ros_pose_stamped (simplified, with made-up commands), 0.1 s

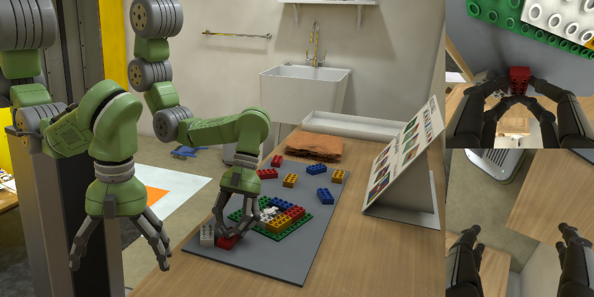R 431 -282 927, 0 0 -100, 82 57 0, 126, tips 18 -74 147, 18 74 147, -18 74 147, -18 -74 147. L 461 13 837, 7 -45 -89, 99 15 0, 25, tips 19 20 146, 18 -21 146, -18 -6 146, -18 4 146. Base. Camera 880 -659 1333, -52 78 -35, 83 56 2
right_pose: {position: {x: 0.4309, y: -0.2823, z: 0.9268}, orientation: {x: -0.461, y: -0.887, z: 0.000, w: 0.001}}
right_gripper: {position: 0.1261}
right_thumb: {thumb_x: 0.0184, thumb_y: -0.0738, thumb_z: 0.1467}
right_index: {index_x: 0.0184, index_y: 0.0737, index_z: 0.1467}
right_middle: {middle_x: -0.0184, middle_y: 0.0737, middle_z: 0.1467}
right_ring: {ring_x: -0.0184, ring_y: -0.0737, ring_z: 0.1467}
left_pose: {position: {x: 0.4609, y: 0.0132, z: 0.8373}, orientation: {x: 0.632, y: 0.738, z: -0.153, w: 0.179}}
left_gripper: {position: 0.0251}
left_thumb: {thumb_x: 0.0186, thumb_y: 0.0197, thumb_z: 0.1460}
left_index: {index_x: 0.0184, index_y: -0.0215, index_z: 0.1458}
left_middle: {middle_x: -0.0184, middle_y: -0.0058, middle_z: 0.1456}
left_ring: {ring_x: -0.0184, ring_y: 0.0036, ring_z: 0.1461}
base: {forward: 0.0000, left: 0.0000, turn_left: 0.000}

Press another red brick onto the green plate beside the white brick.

left_pose: {position: {x: 0.4609, y: 0.0131, z: 0.8375}, orientation: {x: 0.632, y: 0.738, z: -0.152, w: 0.180}}
left_gripper: {position: 0.0101}
left_thumb: {thumb_x: 0.0186, thumb_y: -0.0065, thumb_z: 0.1334}
left_index: {index_x: 0.0184, index_y: 0.0155, index_z: 0.1263}
left_middle: {middle_x: -0.0184, middle_y: 0.0278, middle_z: 0.1216}
left_ring: {ring_x: -0.0184, ring_y: -0.0322, ring_z: 0.1193}
